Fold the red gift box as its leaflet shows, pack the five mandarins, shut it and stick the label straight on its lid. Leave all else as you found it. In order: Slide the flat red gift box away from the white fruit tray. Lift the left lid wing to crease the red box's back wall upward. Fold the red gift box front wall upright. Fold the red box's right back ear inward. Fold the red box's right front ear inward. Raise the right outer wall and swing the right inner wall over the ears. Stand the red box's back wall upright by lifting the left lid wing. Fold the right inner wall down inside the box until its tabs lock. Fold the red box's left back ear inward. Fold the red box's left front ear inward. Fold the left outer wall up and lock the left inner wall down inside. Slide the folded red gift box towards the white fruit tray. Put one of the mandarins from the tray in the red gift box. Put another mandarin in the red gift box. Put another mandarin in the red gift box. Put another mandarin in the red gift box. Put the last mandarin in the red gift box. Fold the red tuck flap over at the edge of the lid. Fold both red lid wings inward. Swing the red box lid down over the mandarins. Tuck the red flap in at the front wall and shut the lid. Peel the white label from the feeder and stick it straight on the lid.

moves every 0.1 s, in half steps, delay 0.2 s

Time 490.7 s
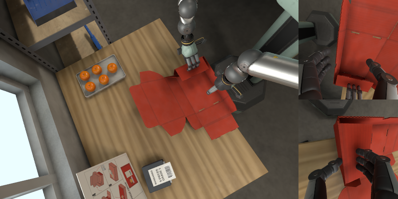C573 R532710359515594468541465416034t500476643i523527645m500527646r477526645e532616451 L564697317498597523419512442087t500554645i523451647m500448647r477451646e627598268

Rt500498501r500500501 L483464390564450520500t500494500i500512500m500512500r500512500
Ri500501500m500501500r500501500 L475486406567446519500t500494500i500505500m500511500r500505500
Rt500498500 L463510422565442518500t500492500i500505500m500505500r500505500
Rt500500501i500500501m500499500r500500501 L453534440565440515500t500491500i500503500m500505500
L447550455563440514500t500490500
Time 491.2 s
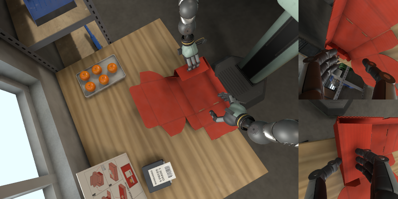C573 R532710358515594469541465416036t500473644i523526646m500527646r477526646e532616451 L556690291460566564449542425062t500544645i523464647m500464647r477464646e659618252

Rt500491501i500509501m500508501r500509501 L447558464561440513500t500494500i500504500m500505500r500504500e523608513
Rt500501500i500500501m500500501r500500501 L447558468561440513500t500499500i500501500m500501500r500501500e511610522
Rt500491500i500508500m500508500r500509500e498494492 L444556473557446513500t500498500
Rt500499500i500501500m500500499r500501500 L440556480546454512500t500498500
Rt500495500i500505500m500504500r500506500 L445550492532468509500
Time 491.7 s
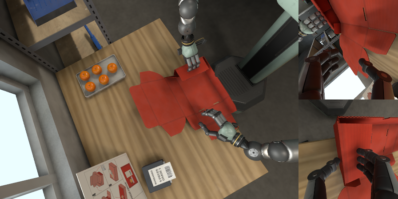C573 R532710358515594469541465416042t500470645i523529647m500530647r477528647e532615451 L541703279421523557480578441052t500537645i523467647m500467647r477467646e665646256

Rt500495500i500506500m500504500r500506500 L466532504516484504500
Ri500507500
Ri500506500
Ri500502500r500501500
R502498501i500499500m500502500 L502498501
